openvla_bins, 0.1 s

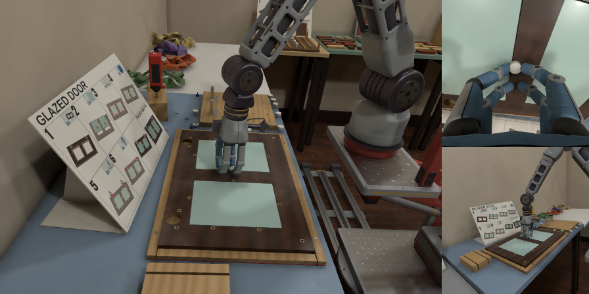R 17 51 858, -12 85 51, 21 52 -83, 16, tips 19 -16 147, 18 17 147, -18 11 146, -18 -11 146. Base. Camera 1356, 5 -85 -53

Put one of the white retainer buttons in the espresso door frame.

128 128 128 128 128 128 3 128 127 128 128 131 128 128 128 128 128 128 128 128 128 128
